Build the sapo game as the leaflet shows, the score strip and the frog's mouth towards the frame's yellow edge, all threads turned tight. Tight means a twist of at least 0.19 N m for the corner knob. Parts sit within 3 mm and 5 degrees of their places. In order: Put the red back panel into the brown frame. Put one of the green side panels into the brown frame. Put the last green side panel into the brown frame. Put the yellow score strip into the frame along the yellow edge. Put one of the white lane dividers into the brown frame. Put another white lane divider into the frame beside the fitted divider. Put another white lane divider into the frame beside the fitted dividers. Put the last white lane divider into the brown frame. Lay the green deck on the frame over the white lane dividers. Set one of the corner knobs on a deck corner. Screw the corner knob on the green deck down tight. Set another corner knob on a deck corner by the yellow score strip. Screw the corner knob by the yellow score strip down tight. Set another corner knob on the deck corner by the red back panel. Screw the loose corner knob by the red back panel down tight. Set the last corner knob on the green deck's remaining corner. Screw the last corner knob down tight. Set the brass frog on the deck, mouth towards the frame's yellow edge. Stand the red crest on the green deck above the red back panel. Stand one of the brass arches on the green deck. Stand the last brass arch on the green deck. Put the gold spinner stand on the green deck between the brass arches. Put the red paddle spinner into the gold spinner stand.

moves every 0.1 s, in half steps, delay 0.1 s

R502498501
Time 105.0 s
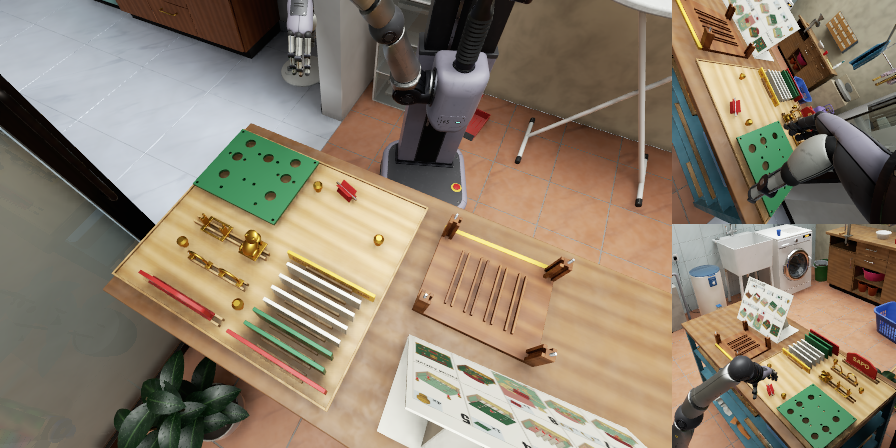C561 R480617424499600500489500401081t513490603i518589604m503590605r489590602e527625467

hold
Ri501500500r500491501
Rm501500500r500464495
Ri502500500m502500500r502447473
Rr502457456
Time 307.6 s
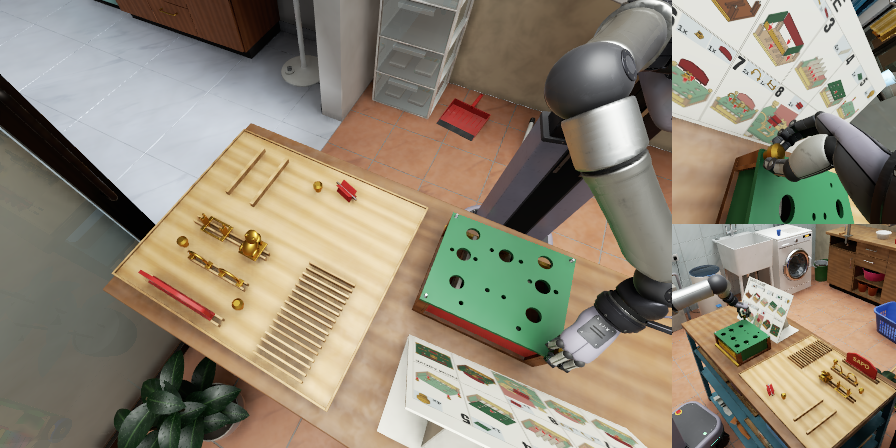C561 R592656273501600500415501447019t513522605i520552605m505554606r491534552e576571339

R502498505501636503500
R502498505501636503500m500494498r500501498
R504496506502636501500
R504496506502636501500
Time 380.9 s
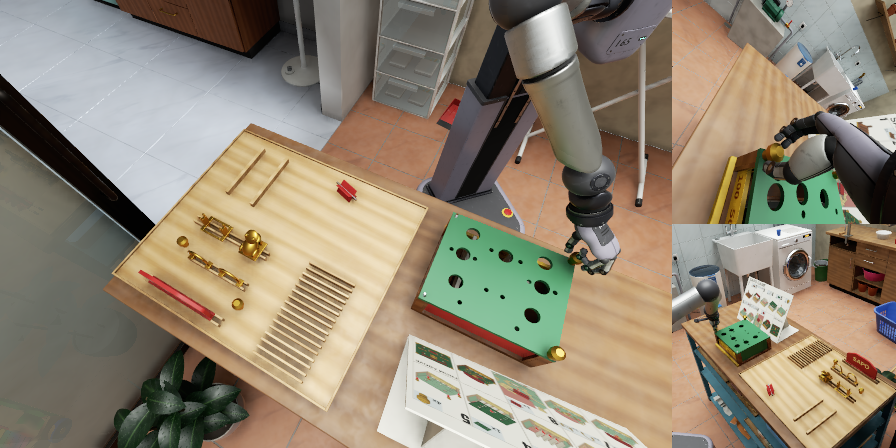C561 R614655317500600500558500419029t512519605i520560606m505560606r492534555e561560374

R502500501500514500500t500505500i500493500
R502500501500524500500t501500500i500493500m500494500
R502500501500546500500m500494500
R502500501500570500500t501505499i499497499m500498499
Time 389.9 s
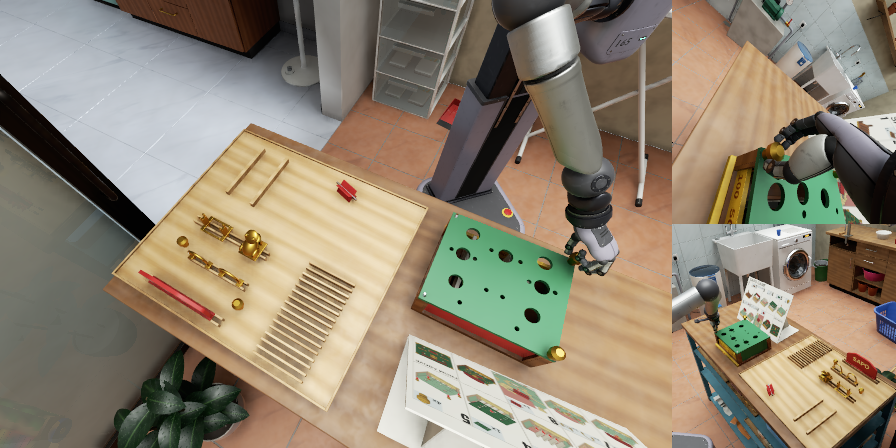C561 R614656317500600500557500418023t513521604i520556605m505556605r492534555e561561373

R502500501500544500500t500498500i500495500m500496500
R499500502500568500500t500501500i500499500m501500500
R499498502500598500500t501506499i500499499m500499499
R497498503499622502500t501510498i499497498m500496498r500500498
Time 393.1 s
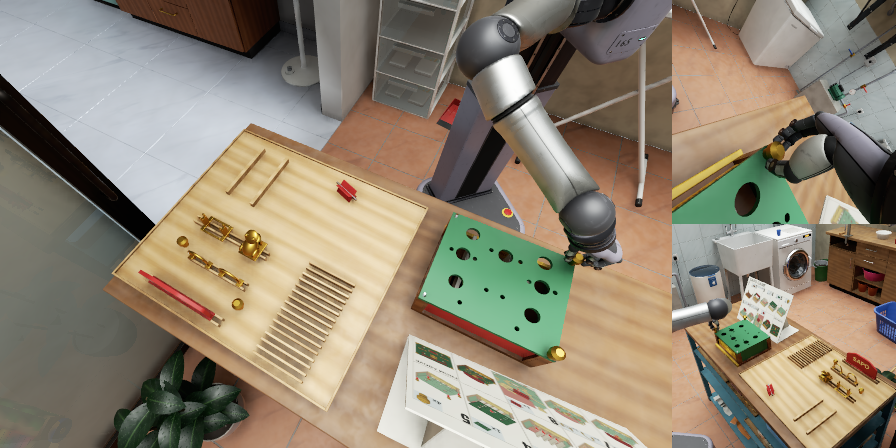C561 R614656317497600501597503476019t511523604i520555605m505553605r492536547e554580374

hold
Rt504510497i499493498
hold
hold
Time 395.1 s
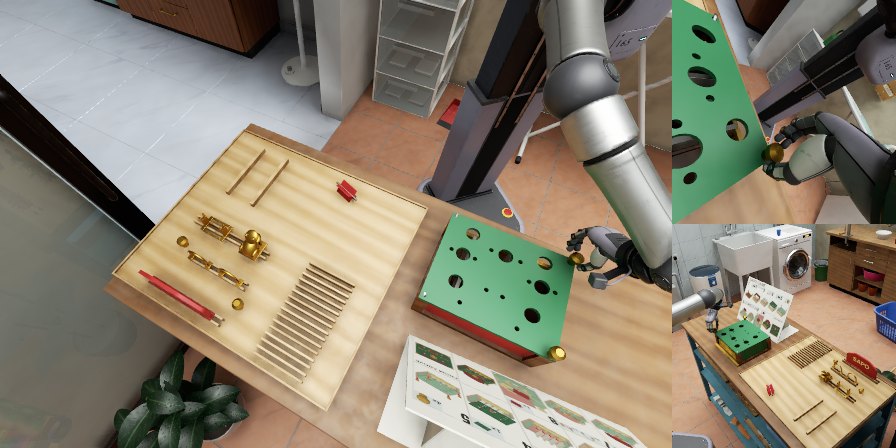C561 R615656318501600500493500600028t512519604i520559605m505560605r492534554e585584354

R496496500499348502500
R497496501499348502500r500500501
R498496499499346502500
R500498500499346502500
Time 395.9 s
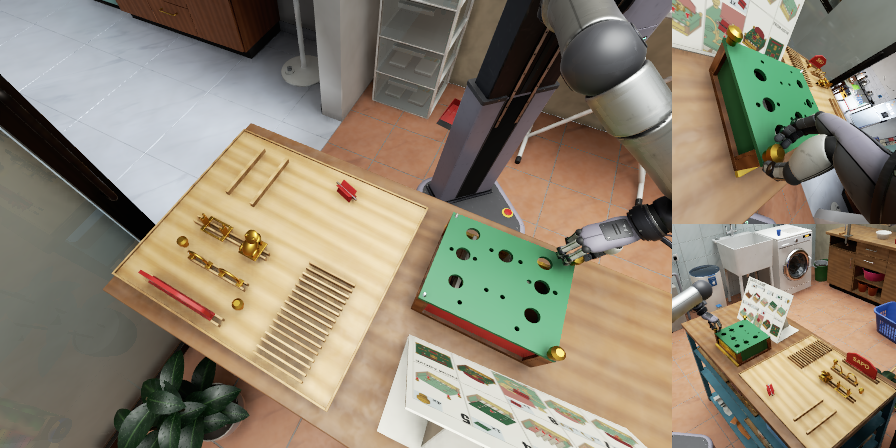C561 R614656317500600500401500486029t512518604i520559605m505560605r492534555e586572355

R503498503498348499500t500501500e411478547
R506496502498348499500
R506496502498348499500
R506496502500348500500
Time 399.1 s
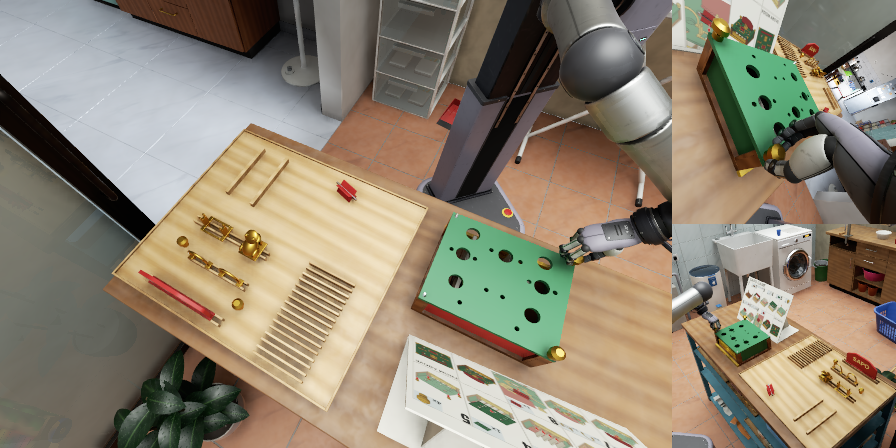C561 R614656317500600500402500517019t511522604i520552605m505554605r492534550e586575355

R500496504500646500500
R500496504500646500500r500501499
R501496503502646501500
R503496503502646501500
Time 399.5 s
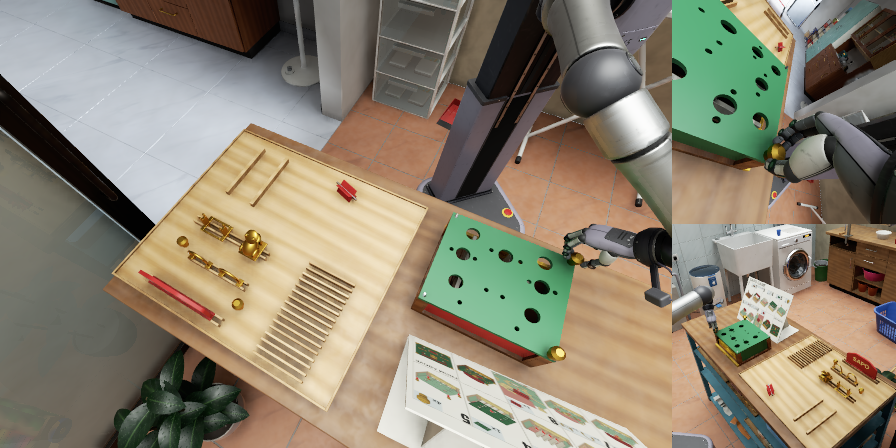C561 R614656317500600500443501582019t512522604i520553605m505554605r492535548e590581353

R503496503502646501500
R501496503500648500500t501511497r499501499
R503496503500648500500t501509498
R503496503502648501500t501507498i499497499m501496498
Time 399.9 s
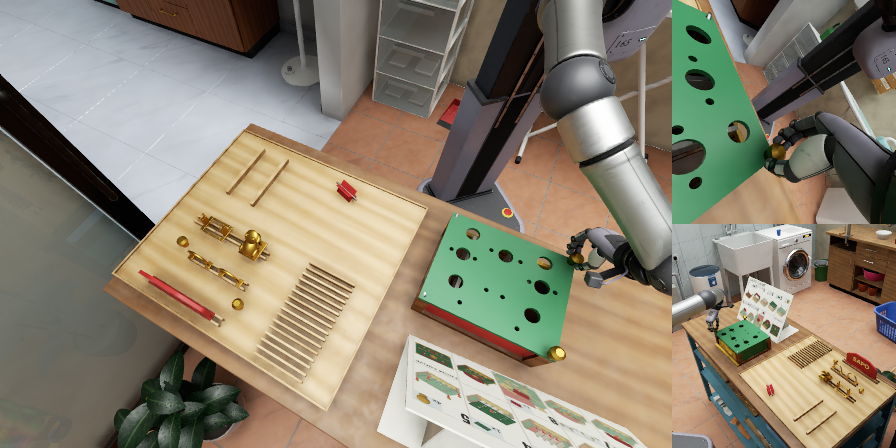C561 R614656317500600499518501598019t512523604i520553605m505554605r491536547e584584354

R504496501502646501500t501509498i499496499
R504496501502646501500m500495498
R502496501500648500500t501511497
R502496501501648498500i499495498m499494498
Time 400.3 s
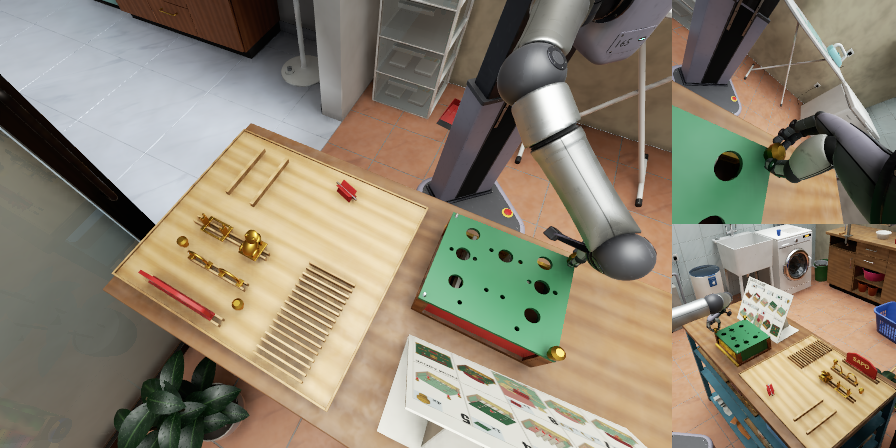C561 R614656317499600499582501557019t512523604i520554605m505555605r491536547e570583361

R502496501501646498500
R502496501501638498500
R504496500498628499500i499494499
R504496500499604497500
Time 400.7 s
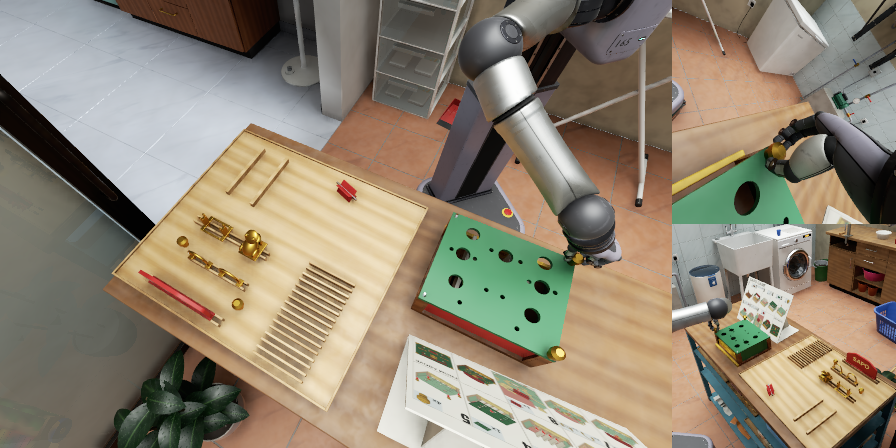C561 R614657317498600501599502483019t512524604i520555605m505555605r491536547e556581373

R504496501497566497500
R504496501
hold
R504496501500504500500
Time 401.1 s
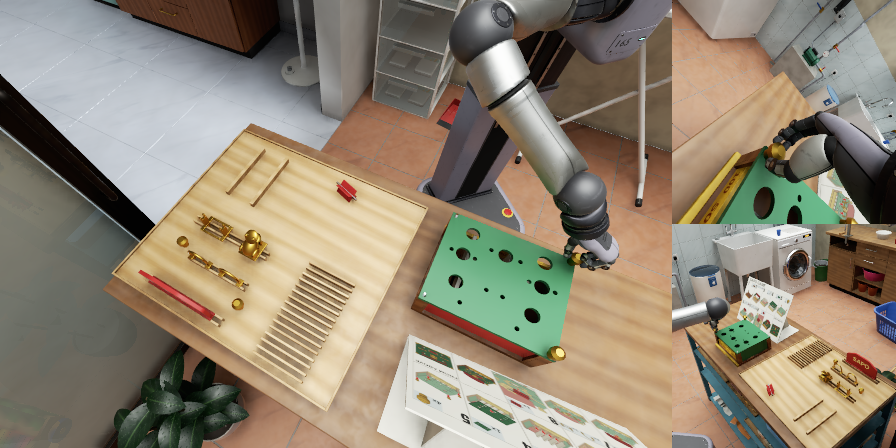C561 R614656317500600500586500449019t512523604i520554605m505555605r491536547e552577377

R502496501
hold
R502496501
hold
hold
R502494501
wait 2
R502494501500496500500t501508498i499496498m500495498
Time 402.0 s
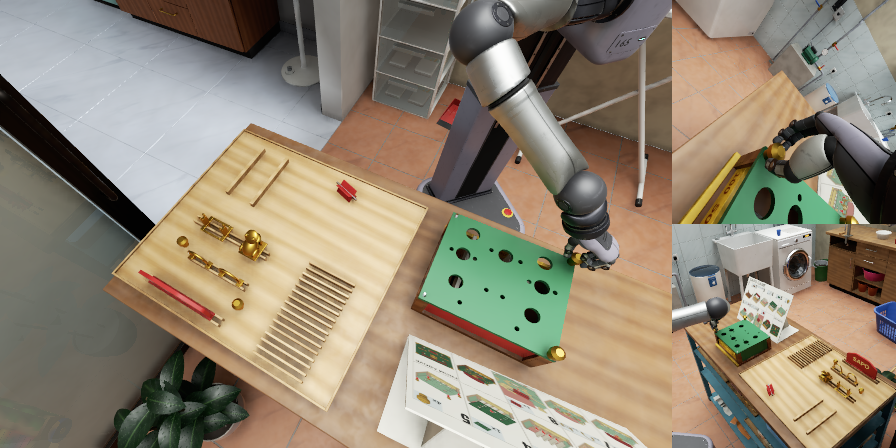C561 R614656317500600500586500448019t512523604i520554605m505554605r491536547e552577377

R502494501500486500500t500503499i500498499m500498499
R502494501500456500500t500499500i500501500m500501500e504526491
R501496503500420500500t500498500i500502500m500502500e512538479
R501498503498390499500t500497500i500503500m500504500
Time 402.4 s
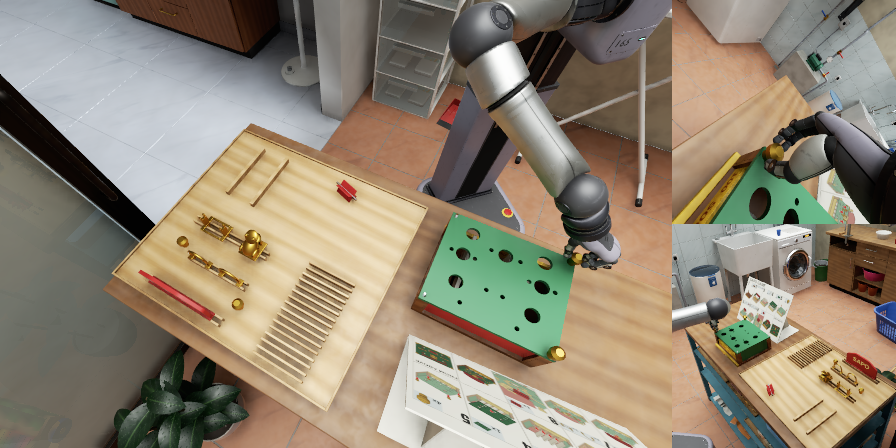C561 R614656317499600500591501459022t512521604i520555605m505555605r491536547e552578377

R501498503499370497500t500496500i500504500m500505500
R503496503500360496500t500497500i500506500m500504500r500499503
R504496501500356496500i500504500r500499504
R506496502500354496500t501500500m501501500r500500505
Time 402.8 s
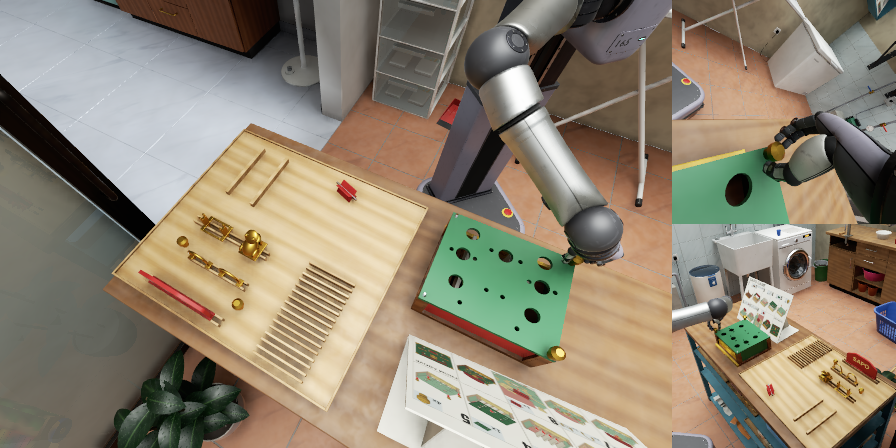C561 R614656317499600500597501524030t512518604i520561605m505560605r491536548e558583370

R503498503501354498500t501500500r500499505
R501498503501354498500
R499498502500354500500i500499500r501499503
R499498502500354500500
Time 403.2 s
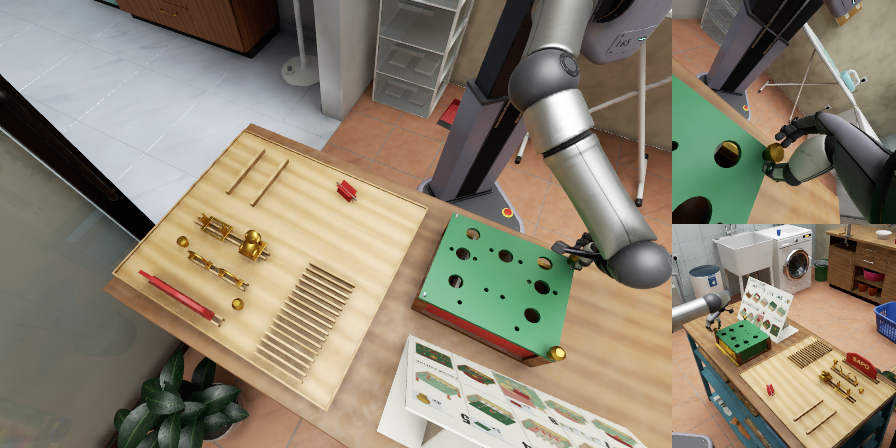C561 R614656317501600499552500586031t512518604i520562605m505561605r491534554e574585359

R499496502499354502500
R500496500499354502500
R500496500499354502500
R500496500499356502500
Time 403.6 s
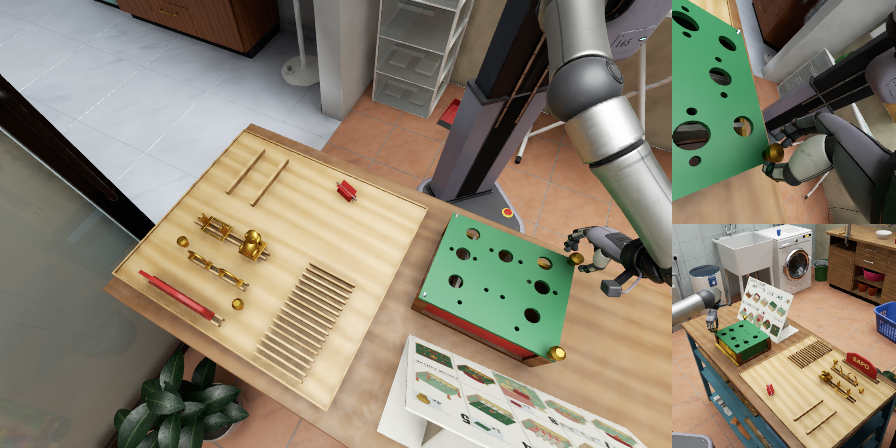C561 R614656317501600500477500597031t512518604i520561605m506561605r492534555e586584354

R500498500499356502500
R500498500497356501500
R502498501499354502500
R502498501500354500500
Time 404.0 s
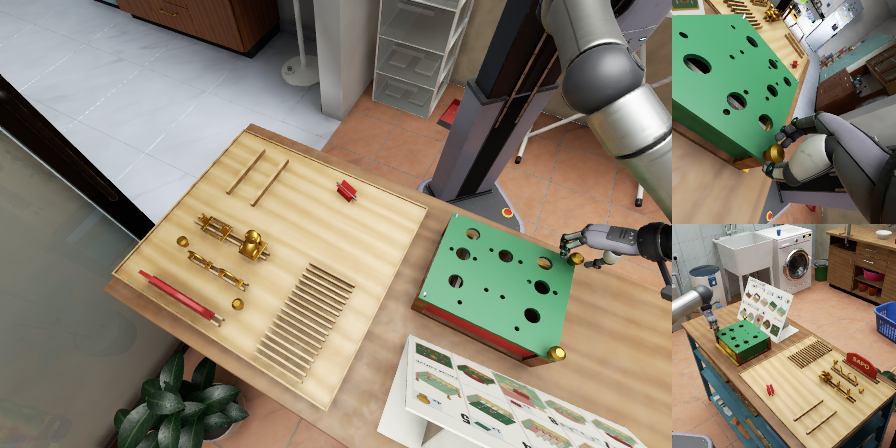C561 R614656317501600500415501553031t512518604i520561605m506561605r492534555e589579353

R504496501500356500500
R503496503500356500500
R505496504500356500500
R505498504500356500500
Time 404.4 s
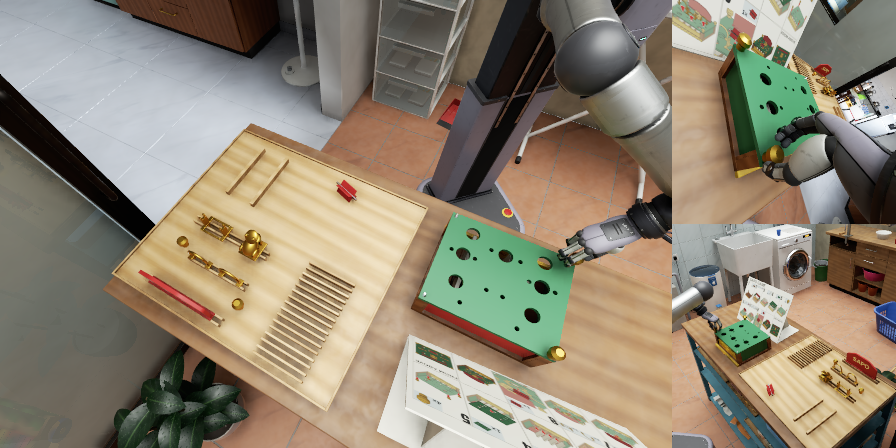C561 R614655317500600500402500478031t512518604i520561605m506561605r492534555e584573356

R505498504500356500500
R505498504498356499500
R504496506498354499500e396498569
R506496507498354499500
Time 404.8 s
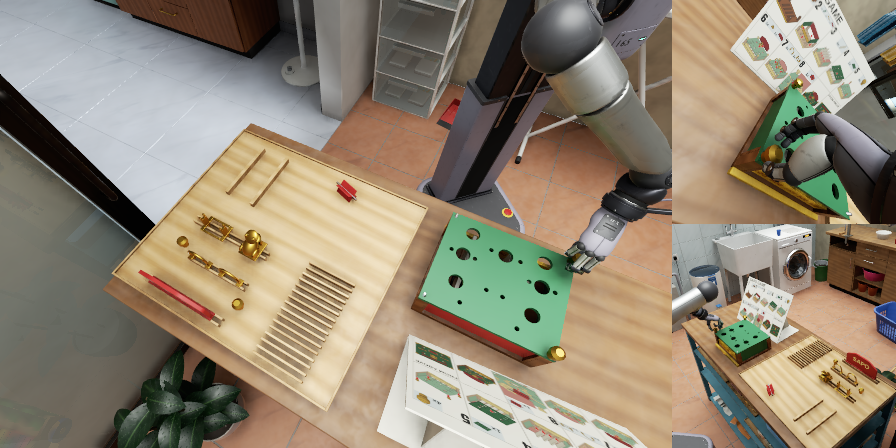C561 R614655317500600501446501416031t512518604i520561605m506561605r492534555e572569362

R504498506498354499500
R504498506500354500500e432500564
R504500506501356498500
R502496501497386497500
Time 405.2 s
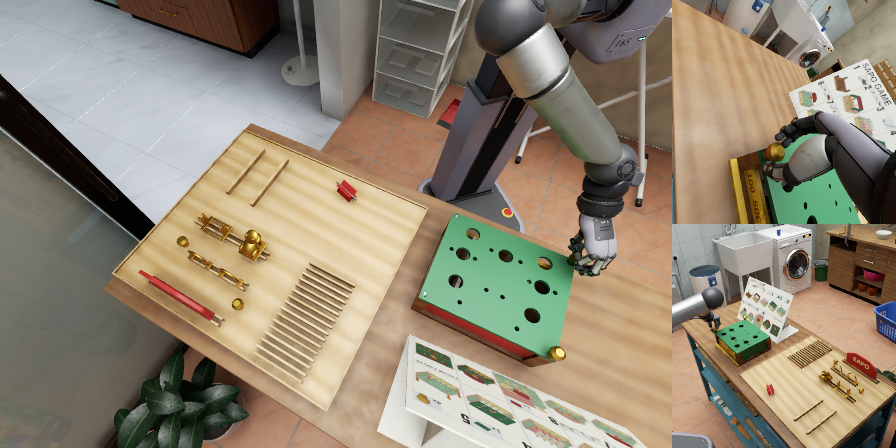C561 R615656318499600502521502402031t512518604i520561605m506561605r492534555e558569373

R501494496495430496500
hold
hold
hold
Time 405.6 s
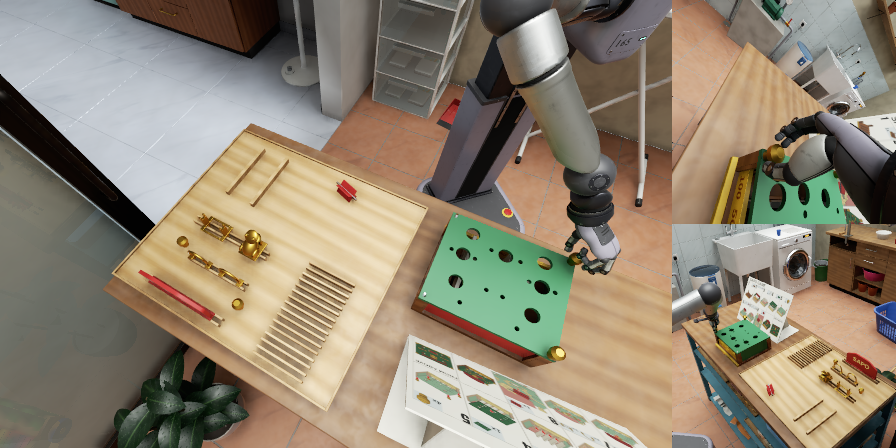C561 R615655318500600500558500418031t512518604i520561605m506561605r492534555e559563374

R500498500
hold
Rt500501500i500499500m500499500
Rt500504500i500495500m500495500
hold
R501500503t500504500i500495500m500495500
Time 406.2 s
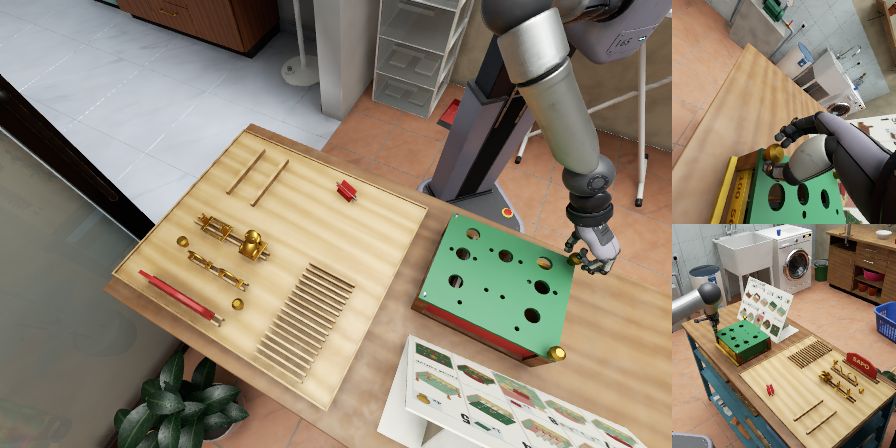C561 R615655317500600500558500419028t513519604i520559605m506559605r492534555e559563374

Rt500503500i500495500m500495500
Rt500503500i500495500m500499500
Rt500501500i500498500m500499500
Rt501513497i499494498m499493497r500500499
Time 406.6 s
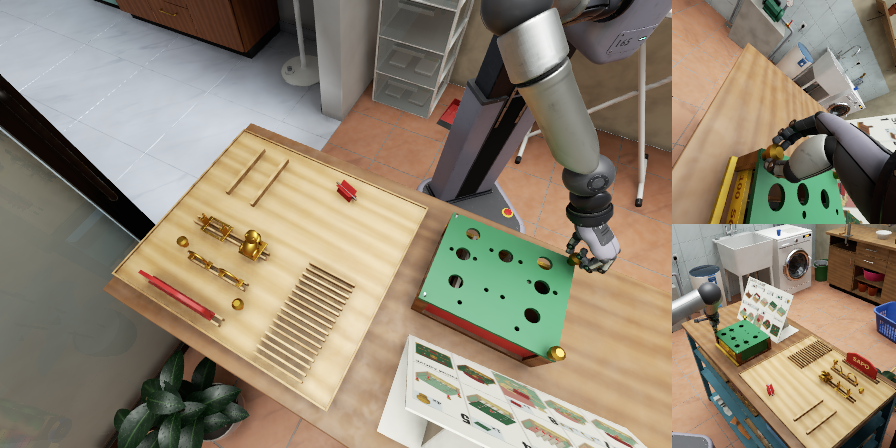C561 R615655317500600500558500419020t513523604i520554606m505555605r492534555e559563374

Rt502523492i498489496m499488495r500500497
Rt502521492
Rt502521492i498489496m500487495
Rt502521493r500500498
Rr500500498
R502500501500514500500r500500498
R502500501500536500500
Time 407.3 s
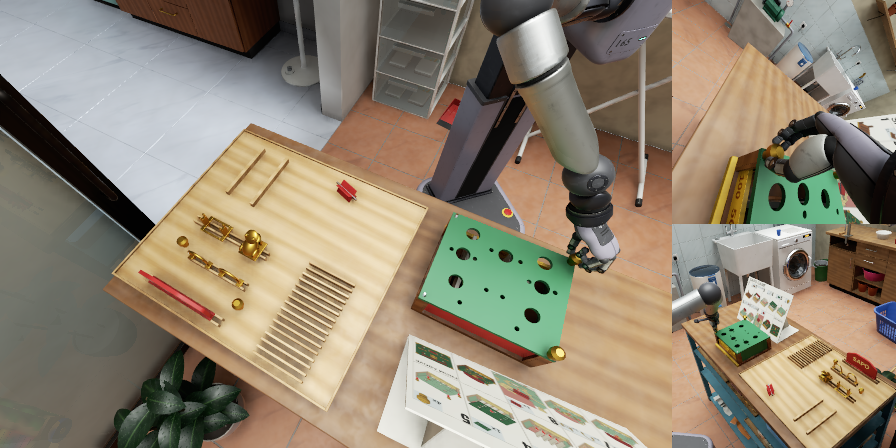C561 R615655317500600500558500419017t513524604i520553605m505554605r492534551e559563374

R502498501500554500500m499488495r500500498
R500498500500566500500t503524491i498488496m499487495
R500498500499572502500t504527489i497487495m499485493r500501498
R500498500499572502500t505530487i497485495m500484493
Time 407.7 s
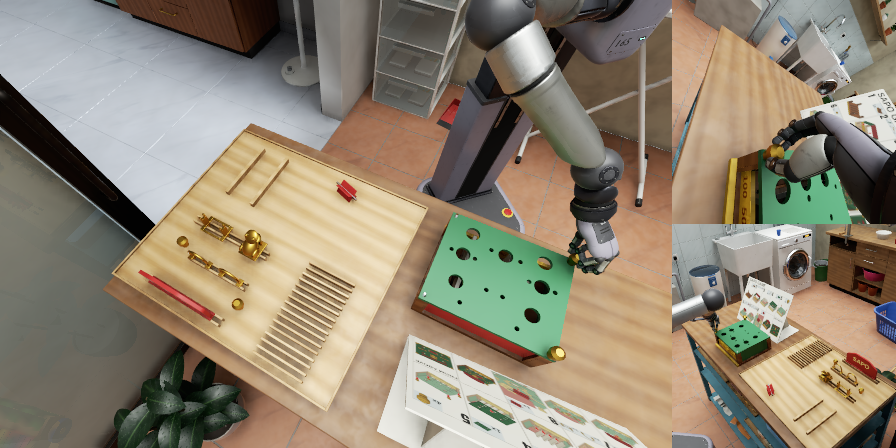C561 R615655317500600501534501406017t512524604i521552605m505555605r492534549e555569375

R500498500499572502500i497485494
R500498500498572499500t504529487r499501499
R499498502498572499500t503522492i498489496m498488495
R499498502500572500500t504522492m498487495e540502464
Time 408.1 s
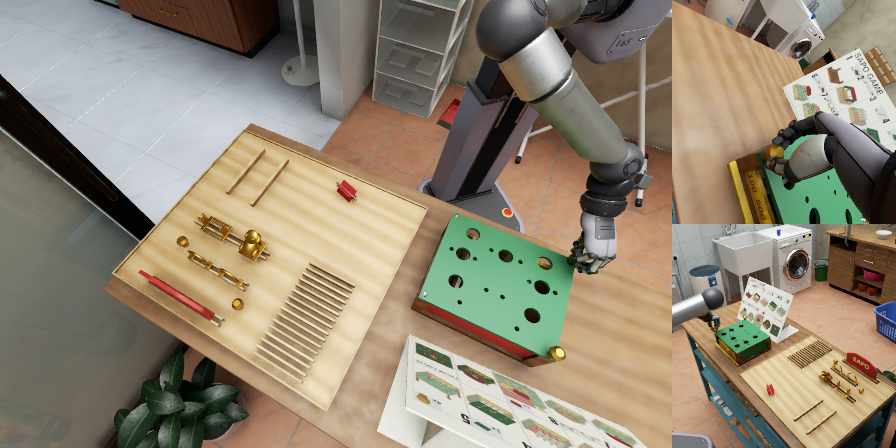C561 R615655317500600500496500400017t511524604i520552605m507555605r491536547e559570372

R499498502500572500500
R497500501500572500500t506526490i498488496m499486494
R499500502499572502500t506529488i497487495m499484493
R499498502501572503500t507530486i497486494m498483492
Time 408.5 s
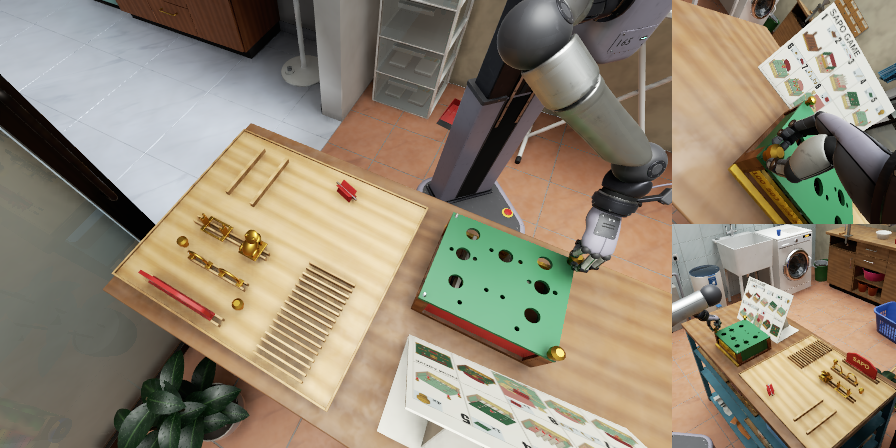C561 R615655317501600500459500409017t510524604i521552605m506555606r491536547e565570366

R497498501501572503500
R497498503502572501500
R497498503500574500500t510530487
R497498503500572500500
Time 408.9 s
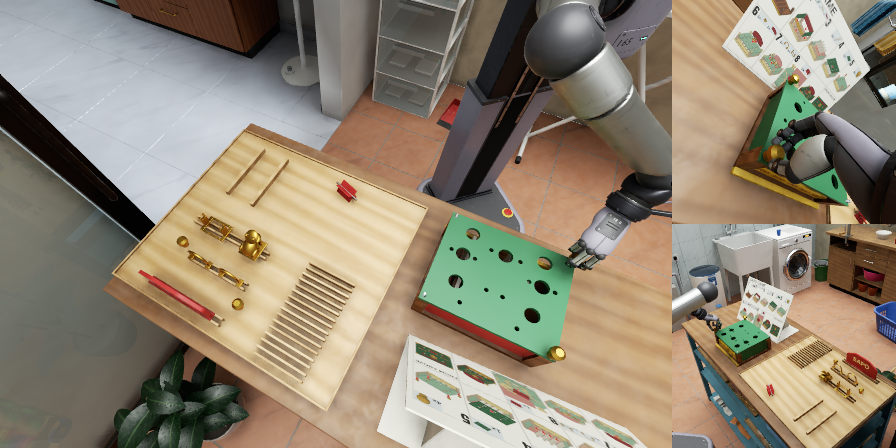C561 R615655317500600500428500430015t507525603i521551605m503554605r491536547e573570361

R497498503500558500500t513530486
hold
hold
R498498506500508500500
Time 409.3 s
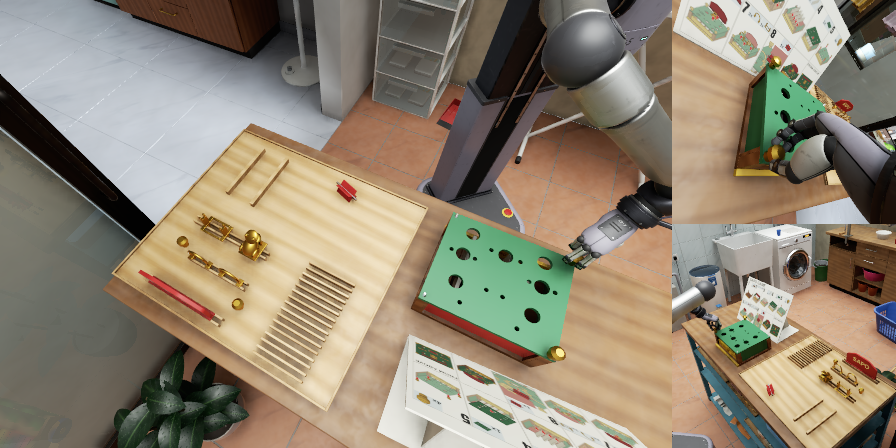C561 R615655317500600500412500453015t507525603i521550604m503554605r491536547e579571358

hold
Rt515530486i496487495
Rt514527489
R497498503502498501500t507513496i498494498m501493497
R497498503502492501500t499500500i500500499m500501500
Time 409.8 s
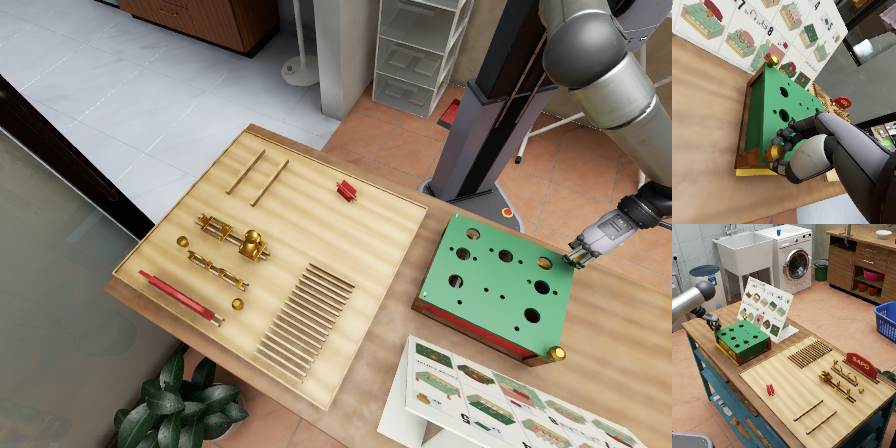C561 R615655317500600500411500455015t507525603i521551605m503554605r491536547e580571358

R499498504502462501500t500498500i500501500m500502500e473498513
R499498504501420498500t500498500i500503500m499503500
R500498504501382498500t500498499i500504500m499504500
R503498503501360498500t502495500i500507500m500505500r500499503
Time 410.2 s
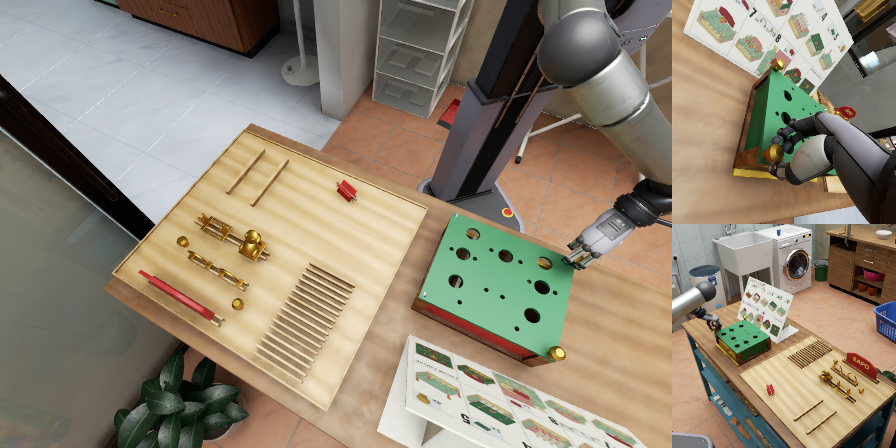C561 R614656317500600500419500442021t507521604i522553605m503556605r491536547e577571359

R505498504498352499500t505495501i499507501m502504500r500498505
R506498507498350499500t505497501r501498506e404510576
R506498507498348499500t504500501m502501500r500499505e412510577
R505498508501350498500i499501500
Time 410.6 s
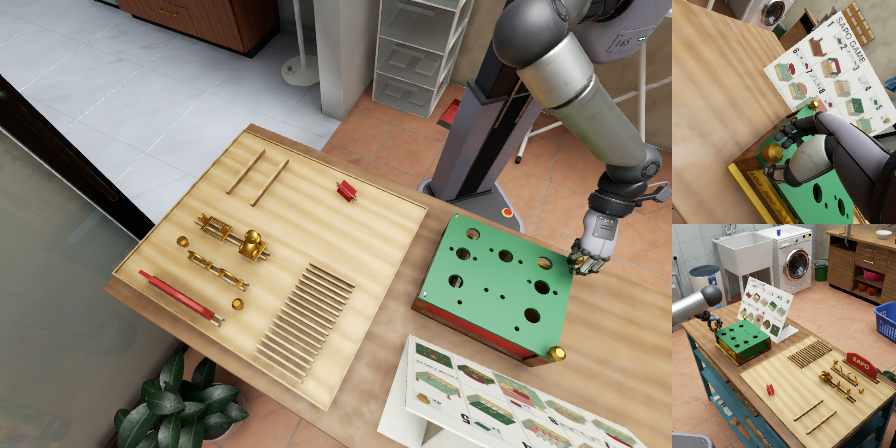C561 R614656317500600501480501402032t511516604i521560605m504561605r491534552e562570369

R503496503497380497500r500500502
R503494499495424496500
hold
hold
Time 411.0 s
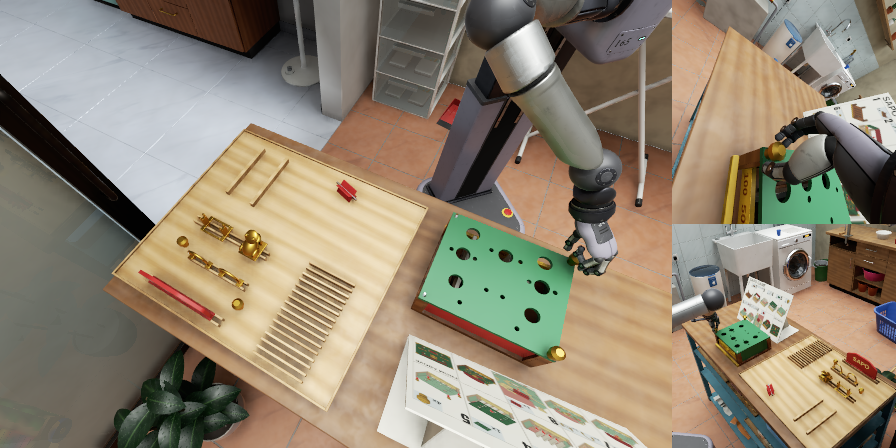C561 R614656318499600501546501411032t512517605i520561605m505561605r491534555e555568376

hold
R502498501
Rt500503500i500498500m500498500
Rt500506500i500495500m500495500
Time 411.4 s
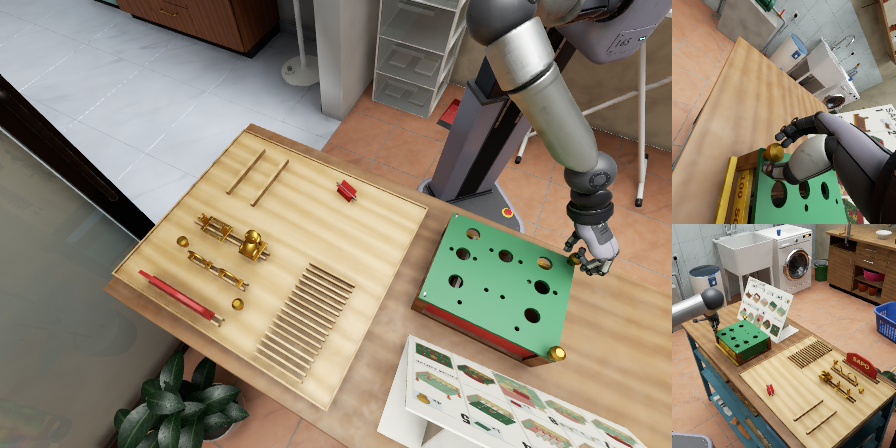C561 R614655317500600500551500414032t512517605i520561605m505561605r492534555e555568376

R504498501i500495500m500495500
Rt500506500i500495500m500495500
Rt500501500i500495500m500495500
Ri500495500m500499500
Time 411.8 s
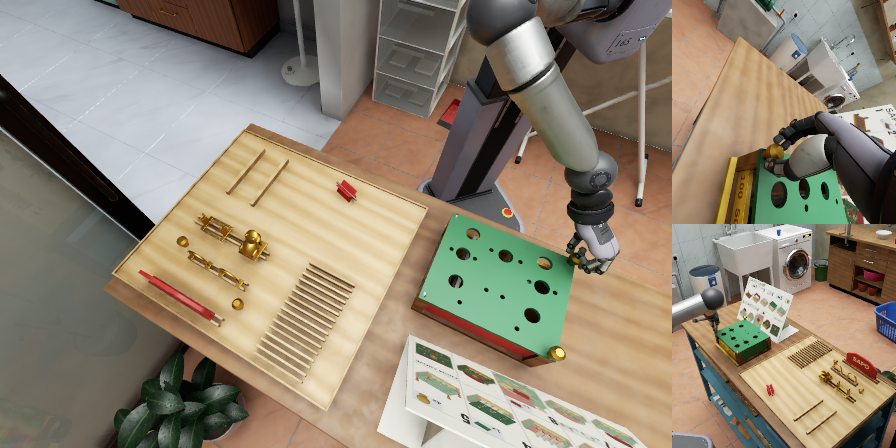C561 R615655318500600500551500414021t512522605i520555606m505556606r492534555e556568376

Rt500504499i500498500m500498499
Rt502518495i499494498m500493497r500500499
Rt503529489i498489495m500487494r500500497
Rt503525491i498490496m500489495
hold
Rr500500498
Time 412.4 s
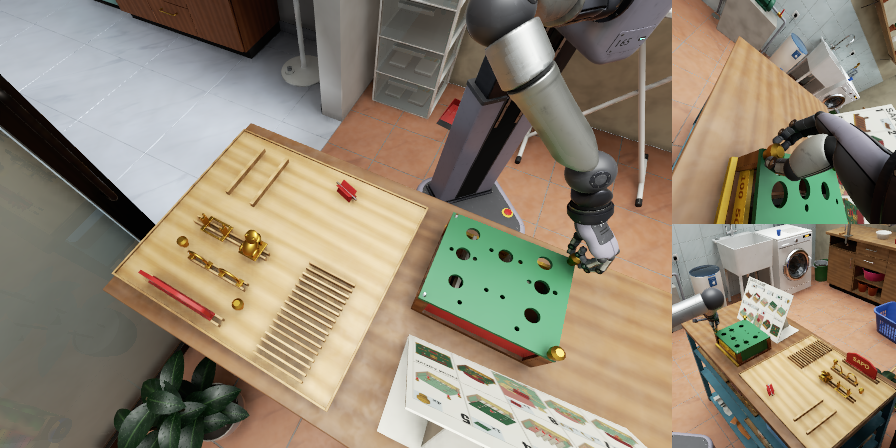C561 R615656318500600500551500414017t513524605i520553605m505555605r492534552e556568376

Rr500500498
R502498501500514500500r500500498
R502498501500536500500
R502498501500554500500r500501498
R503498499499566502500
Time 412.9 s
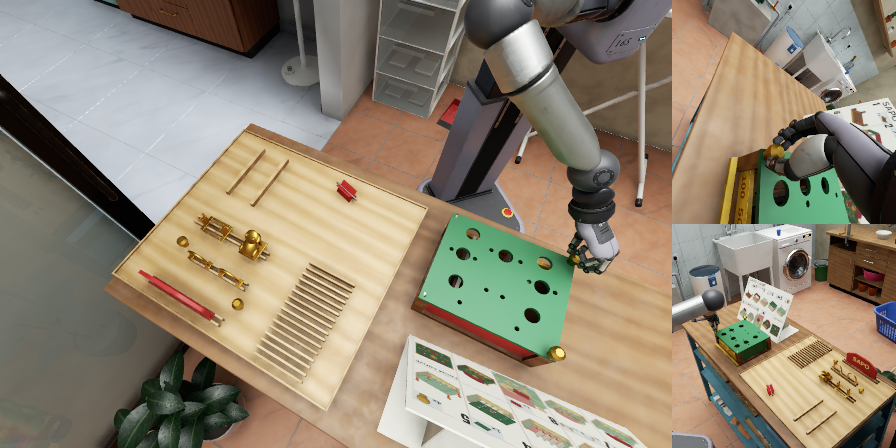C561 R615656318500600501543500410018t512524604i520553605m505555605r492534550e555569376

R501498498499570502500i498490497m499487495r500501498
R501498498499570502500t507526489i498488496m499485494
R499498497500570500500t509529487i498488495m499484493r500501499
R498498499500570500500t512531486i498488495m499482492r500501499e537502465
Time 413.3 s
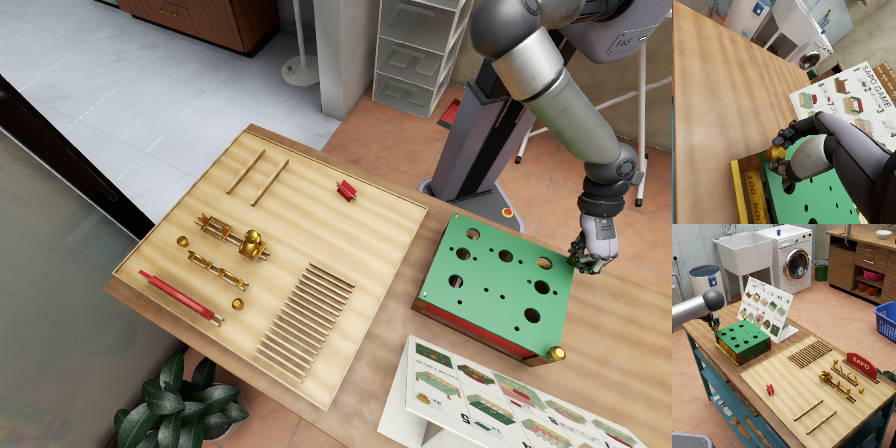C561 R615656318500600501508501400016t506525604i520551605m505556605r492535548e557571373

R498498499500558500500t514531486
hold
Rt517530486
Rt518531486
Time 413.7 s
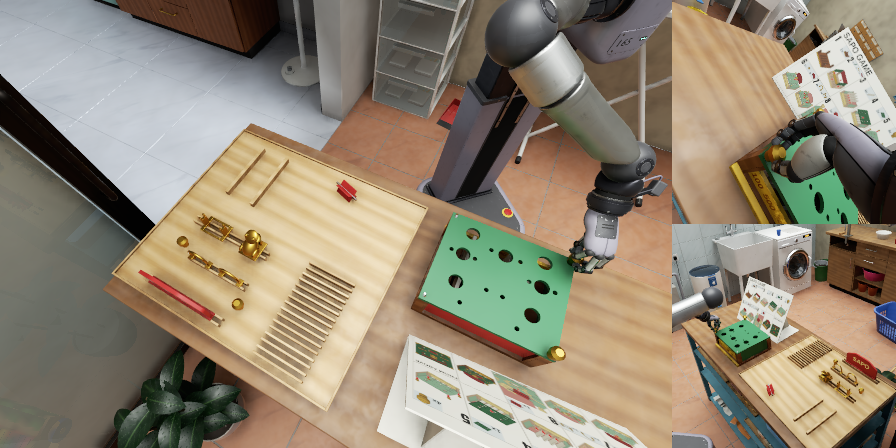C561 R615656317500600500481501402014t503526603i521550604m505556605r492536547e562571369

R496496500499504502500
Rt520531485
hold
Rt515529488m500483492
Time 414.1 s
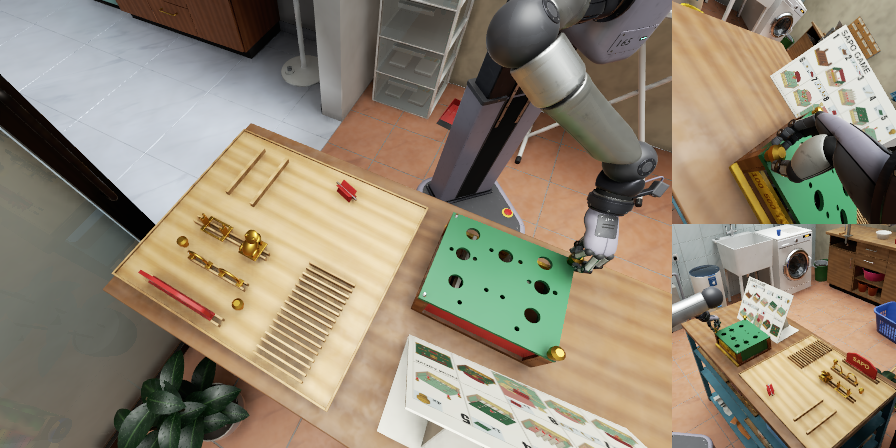C561 R615656317500600500479500402015t505526604i521550604m505556605r492536547e562571368

Rt506514496i498495498m500492497
Rt492499500i500501500m500499500
Rt489497499i501503500m500502500
Rt490497499i501504500m500503500
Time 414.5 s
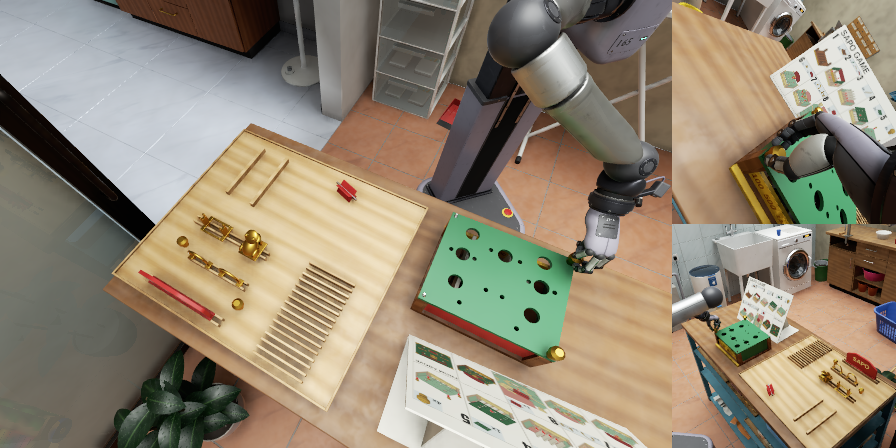C561 R615655317500600500479500402017t513524605i521550604m505557606r492536547e562571368

Rt493498498i501504500m500504499
Rt499491500i500510501m500509500r500499503
Rt504488500i500514501m500508500r500499504
Rt506492501i498509501m500504500r500499504
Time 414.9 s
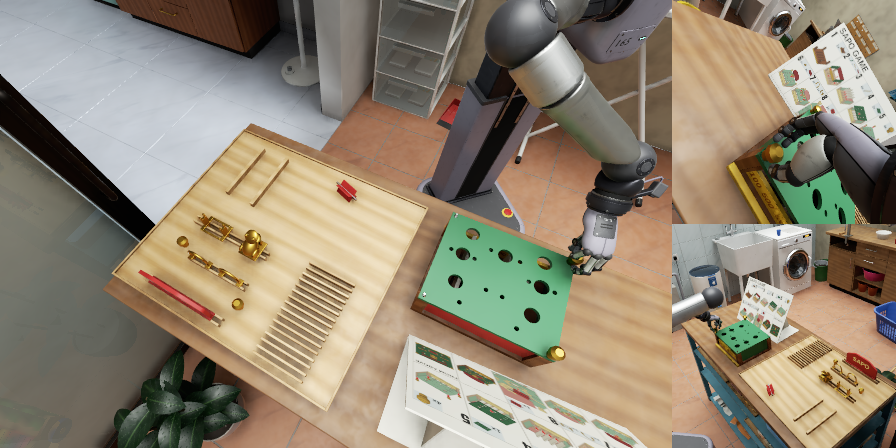C561 R614655317500600500478500402031t505518604i522559605m505564605r492535548e562571369

Rt506497500r500499505
Rr500499504
Rt502501500r500499503
Rr500500502
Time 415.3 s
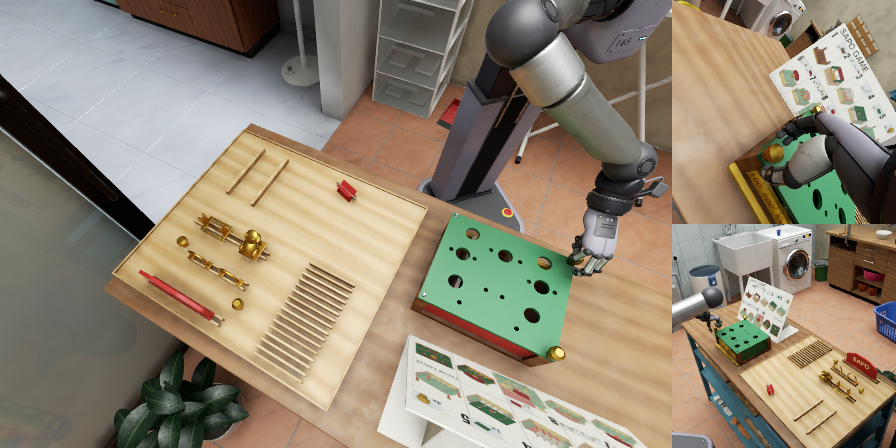C561 R615655317500600500478500402041t512513604i520565605m505566605r492534554e562571368

hold
R502498501
R502484501
R501464503
R485444505500504500500
R463430511500506500500
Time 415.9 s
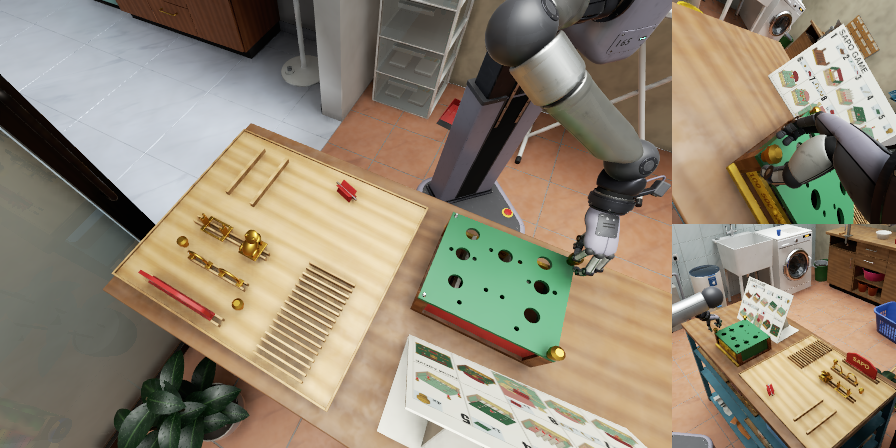C561 R615654317500600500479500402040t512513604i520565605m505566605r492534555e562570369

R431438518500512500500
R404458527500516500500
R384478532500520500500
R377492536500520500500
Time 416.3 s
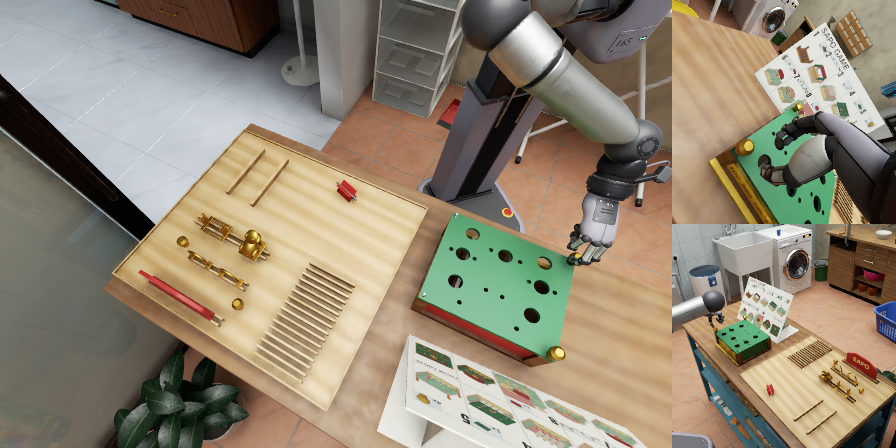C561 R606644319500600500473500404040t512513604i520565605m505566605r492534555e552571379

R375498535500522500500
R375500535500522500500e456660635
R374502537502522501500
R368500537501522503500
